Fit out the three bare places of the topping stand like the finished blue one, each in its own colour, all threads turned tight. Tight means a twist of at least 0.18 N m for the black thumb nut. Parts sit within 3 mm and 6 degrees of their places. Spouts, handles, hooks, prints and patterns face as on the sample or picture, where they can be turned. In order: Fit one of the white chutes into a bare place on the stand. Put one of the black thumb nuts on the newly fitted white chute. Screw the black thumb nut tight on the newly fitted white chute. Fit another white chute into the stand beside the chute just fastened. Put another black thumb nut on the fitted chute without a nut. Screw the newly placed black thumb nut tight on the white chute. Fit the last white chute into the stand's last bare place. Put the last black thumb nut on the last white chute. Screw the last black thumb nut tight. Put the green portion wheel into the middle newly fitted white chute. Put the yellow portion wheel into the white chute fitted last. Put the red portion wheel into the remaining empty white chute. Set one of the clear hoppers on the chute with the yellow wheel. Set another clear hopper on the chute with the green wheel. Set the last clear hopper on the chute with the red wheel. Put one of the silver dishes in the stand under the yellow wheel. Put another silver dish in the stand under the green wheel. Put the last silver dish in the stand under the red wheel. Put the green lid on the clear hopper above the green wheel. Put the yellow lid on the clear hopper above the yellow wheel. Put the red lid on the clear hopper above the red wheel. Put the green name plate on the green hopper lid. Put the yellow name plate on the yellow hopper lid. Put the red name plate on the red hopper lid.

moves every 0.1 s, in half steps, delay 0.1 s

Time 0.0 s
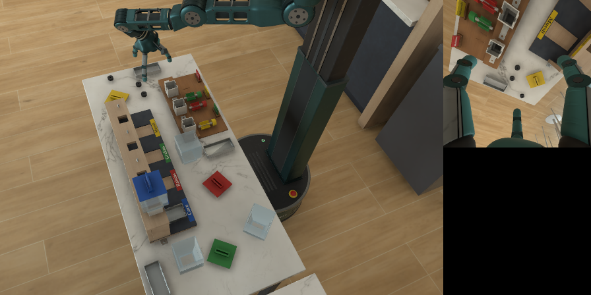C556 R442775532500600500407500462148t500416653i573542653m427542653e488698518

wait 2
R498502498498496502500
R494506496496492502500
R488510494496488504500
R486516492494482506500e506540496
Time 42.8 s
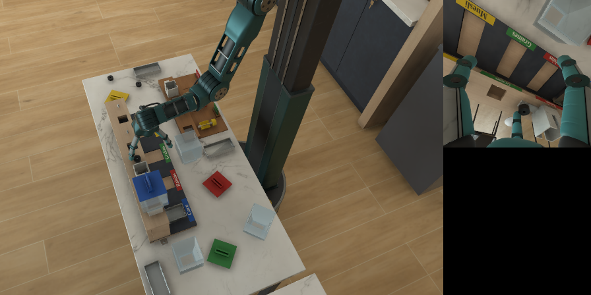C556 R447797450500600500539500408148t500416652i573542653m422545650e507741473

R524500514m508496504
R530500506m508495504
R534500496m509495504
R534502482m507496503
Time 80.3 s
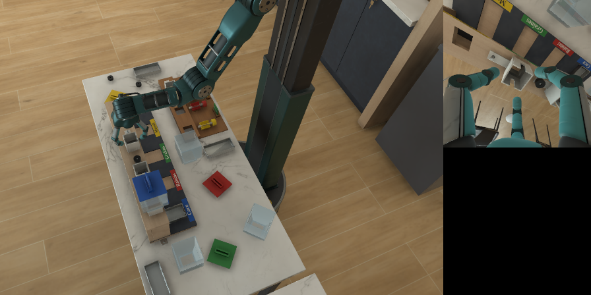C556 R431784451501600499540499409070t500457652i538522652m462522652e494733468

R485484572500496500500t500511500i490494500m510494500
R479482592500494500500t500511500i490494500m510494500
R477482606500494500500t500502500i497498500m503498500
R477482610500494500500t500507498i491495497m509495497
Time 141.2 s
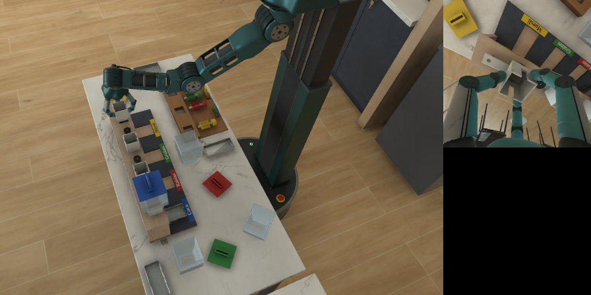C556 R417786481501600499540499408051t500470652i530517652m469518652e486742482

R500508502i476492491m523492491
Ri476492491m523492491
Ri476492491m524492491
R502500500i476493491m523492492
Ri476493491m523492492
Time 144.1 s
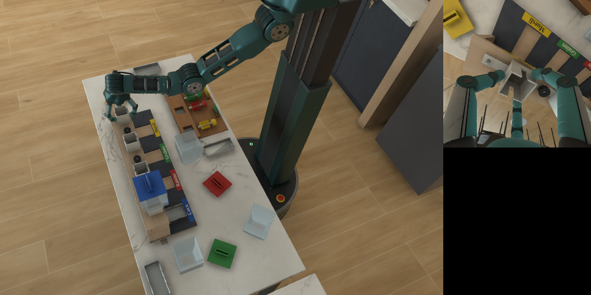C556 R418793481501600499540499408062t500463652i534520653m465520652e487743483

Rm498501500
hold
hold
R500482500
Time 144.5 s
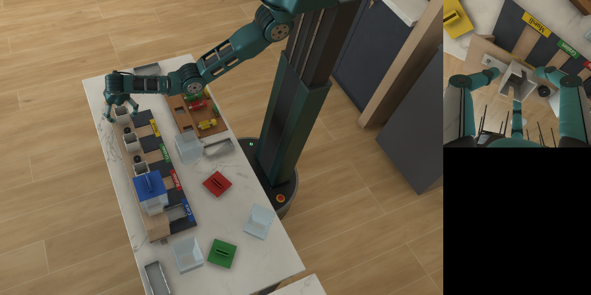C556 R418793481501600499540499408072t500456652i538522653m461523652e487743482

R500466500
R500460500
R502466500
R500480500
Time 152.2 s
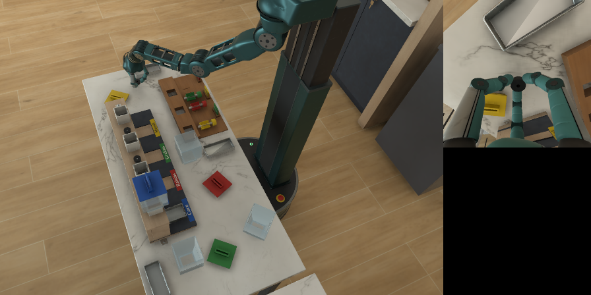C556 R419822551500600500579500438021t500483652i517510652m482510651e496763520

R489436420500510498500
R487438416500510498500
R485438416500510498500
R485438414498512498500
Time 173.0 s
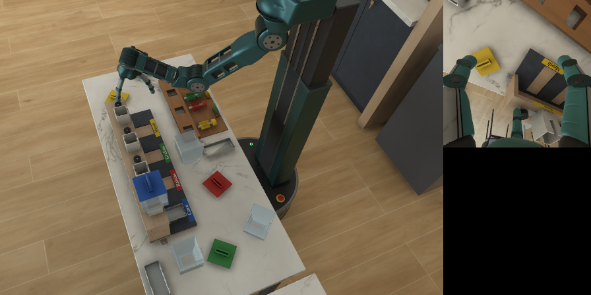C556 R426797517500600500538500407148t500416652i573542652m430540654e494764501

R520500470
R508500468m495503498
R498502470m493504497
R486502476m491505496
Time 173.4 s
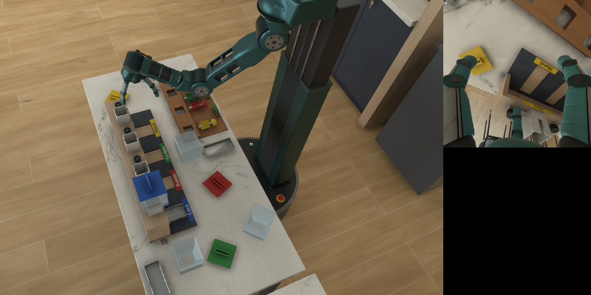C556 R428797511500600500539500408146t500416652i573542652m435538655e496765498

R478500478m489507495
R470500484m485508494
R464502492m481511492
R458504504m479512491
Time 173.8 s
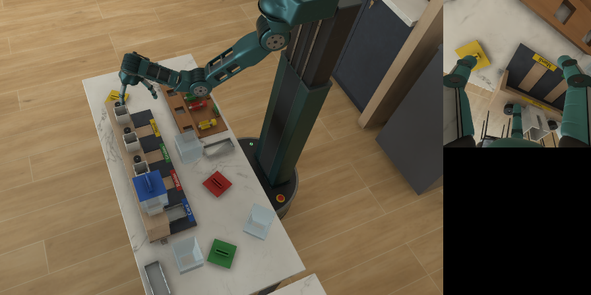C556 R425797508501600499542499409145t500416652i573542652m436537656e493763497

R456502516m478513490
R460500530m480512490
R478500538m491505495
R500500530m506497503
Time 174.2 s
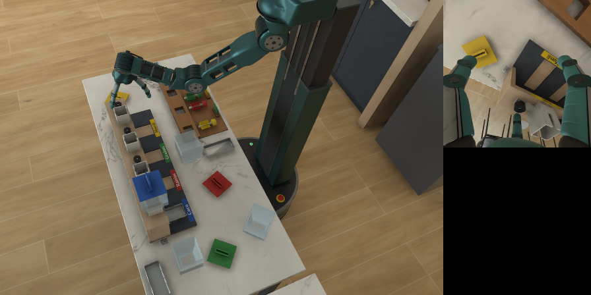C556 R419798514501600499540499408148t500416652i573542652m415549646e490759499

R514496520m511494506
R522496512
R524500508m508496504
R528504502m510494505
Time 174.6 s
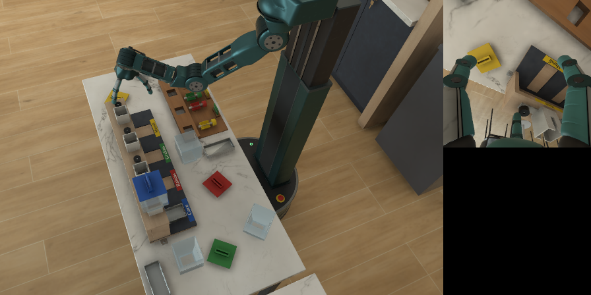C556 R422797516499600500539500408148t500416652i573542652m419547648e492762501

R532506494m512493505
R528506484m513493506
R522506476m513492506
R512508472m512493505
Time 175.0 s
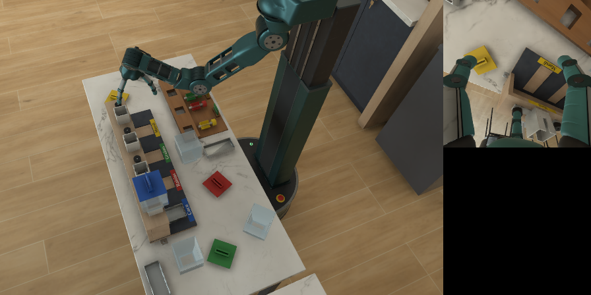C556 R427796514498600499538500408148t500416652i573542652m425544651e495765500

R504510472
R494512472m509495504
R488514474
R480516480m503498502
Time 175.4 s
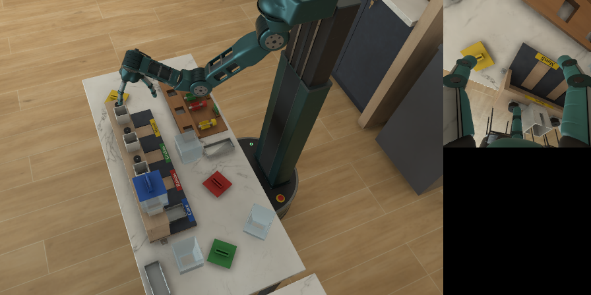C556 R425795510497600498538499407144t500416652i573542652m437536656e494764498

R476518488m498501500
R474514492m493504498
R474508494m488507496
R480500498m486508495
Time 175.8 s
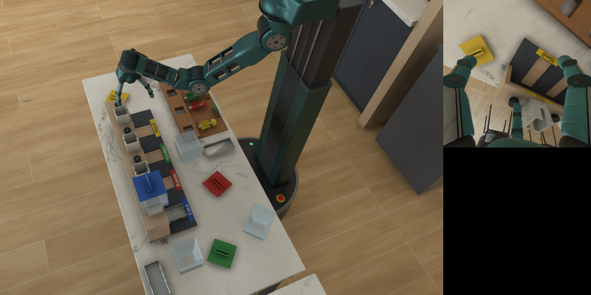C556 R422795509498600498540499408146t500416652i573542652m435538655e491761497

R494488502m489506496
R500486498m491505497
R498492492m498501499
R496500492m502499500
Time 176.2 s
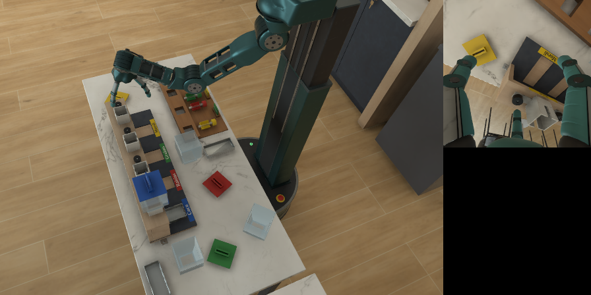C556 R420793508500600500539500408148t500416652i573542652m424544652e489759497

R496504496m503498501
hold
hold
hold
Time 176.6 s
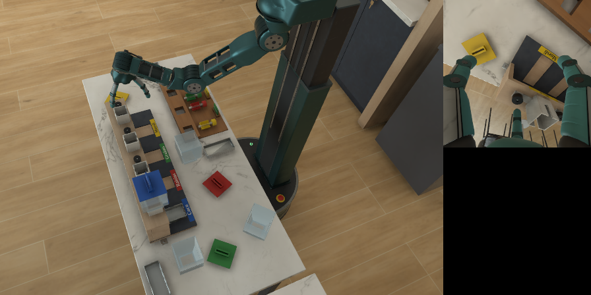C556 R420794508500600500539500408148t500416652i573542652m427542652e489758496

hold
R490504488500494500500t500506500i495497500m504497500
R480510474500486500500
R468516460500480500500m504498500
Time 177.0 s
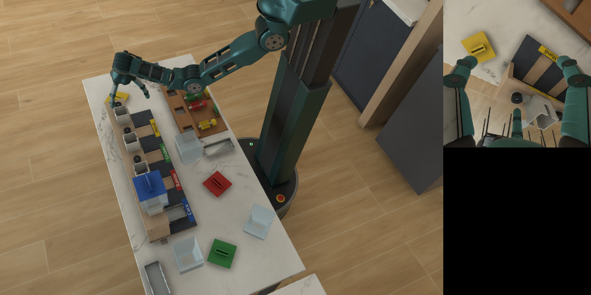C556 R418795505500600500544500410143t500421652i569540653m431540653e488757495

R462520452500476500500t500503500i496498500m504498500
R466516456500478500500t500503500i496498500m504498500
R476510468500484502500i496498500m504498500
R488506484500492502500t500503500i496498500m504498500
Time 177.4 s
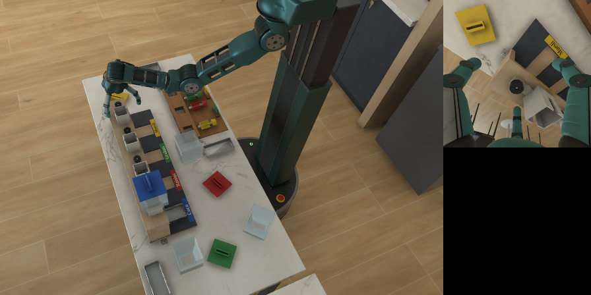C556 R411798496500600500557500418133t500424652i564537653m435537653e485753491

Rt500503500i496498500m504498500
Rt500503500i496498500m503498500
Rt500503500i496498500m504498500
Rt500503500i496498500m504498500
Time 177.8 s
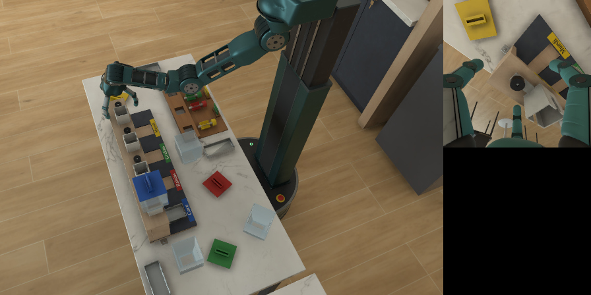C556 R411798496500600500557500418124t500428652i560535653m439535653e485753491

Rt500503500i496498500m504498500
Rt500503500i496498500m504498500
Rt500504500i496498500m504498500
Rt500504500i496498500m504498500
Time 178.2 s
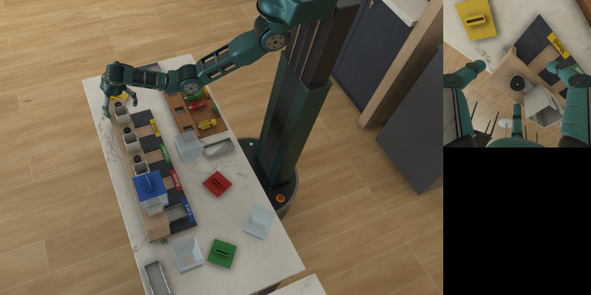C556 R411798496500600500557500418115t500432652i556532653m444532653e485753491

Rt500504500i496498500m504498500
Rt500504500i496498500m504498500
Rt500504500i496498500m504498500
Rt500504500i496498500m504498500
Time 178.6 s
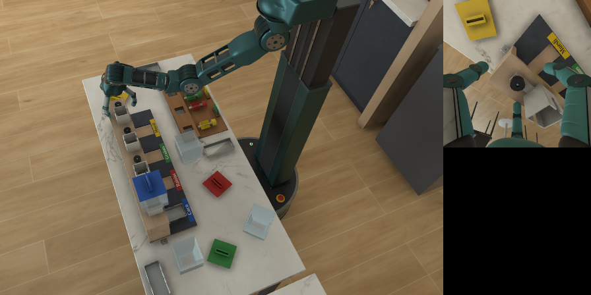C556 R411798496500600500557500418105t500437652i551530652m448530653e485753491

Rt500504500i496497500m504498500
Rt500504500i496497500m504498500
Rt500504500i496497500m504498500
Rt500504500i496497500m504498500
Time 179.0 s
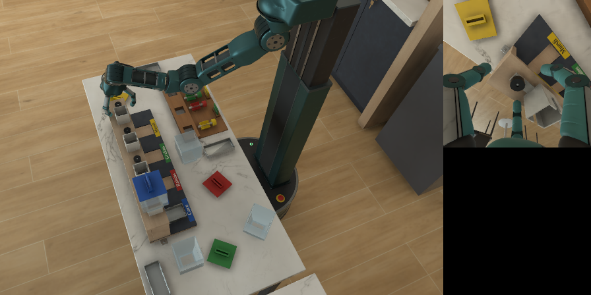C556 R411798496500600500557500418093t500443652i546527652m453527653e485753491

Rt500503500i496497500m504498500
Rt500503500i496497500m504498500
Rt500504500i496497500m504498500
Rt500505500i496498500m504498500
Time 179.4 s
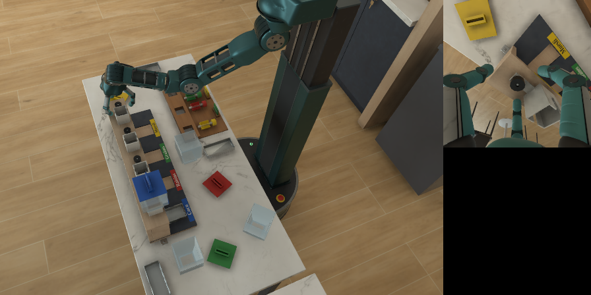C556 R411798496500600500557500418083t500447652i541524652m457525653e485753491

Rt500505500i496498500m504497500
Rt500505500i496497500m504497500
Rt500505500i496497500m504497500
Rt500505500i496497500m504497500
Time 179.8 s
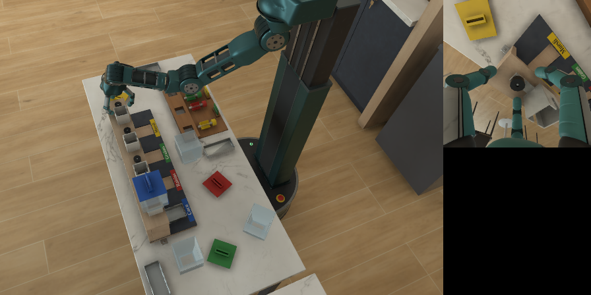C556 R411798496500600500557500418072t500453652i537521653m462522653e485753491

Rt500505500i496497500m504497500
Rt500505500i496497500m505497500
Rt500505500i495497500m505497500
Rt500505500i495497500m505497500
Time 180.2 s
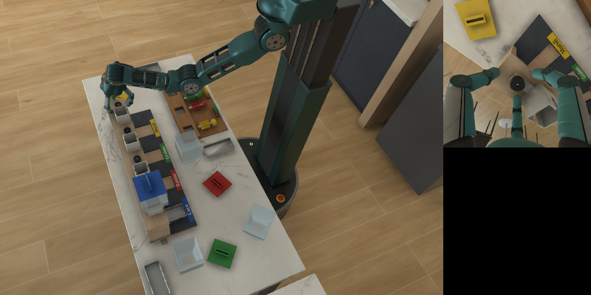C556 R411798496500600500557500418062t500458652i532519653m466519653e485753491

Rt500505500i496497500m505497500
Rt500505500i496497500m505497500
Rt500505500i496497500m505497500
Rt500505500i496497500m505497500
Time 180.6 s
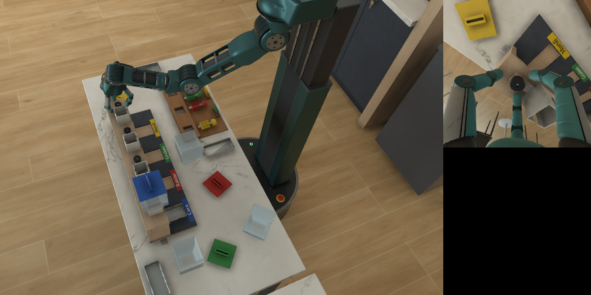C556 R411798496500600500557500418049t500465652i527516653m472516653e485753491

Rt500505500i496497500m505497500
Rt500505500i496497500m505497500
Rt500505500i496497500m505497500
Rt500505500i496497500m505497500
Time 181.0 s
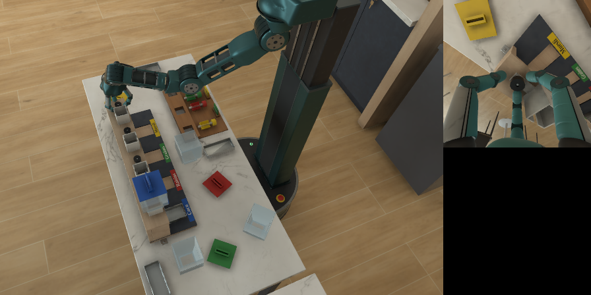C556 R411798496500600500557500418036t500471652i522513653m479512653e485753491

Rt500505500i495497500m505497500
Rt500505500i495497500m505497500
Rt500505500i495497500m505497500
Rt500505500i499500499m500500499
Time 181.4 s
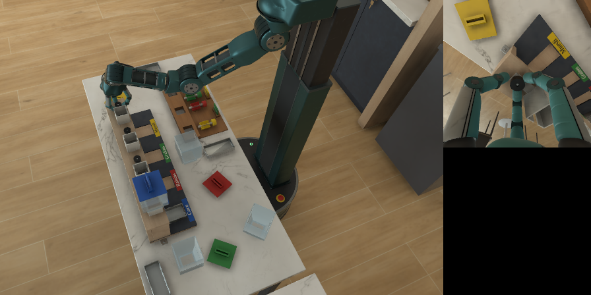C556 R411798496500600500557500418027t500477652i518511653m482511653e485753491

R500500500t500505500i500500499m500500499
Rt500505500
Rt500505500
Rt500505497i491495496m509495496
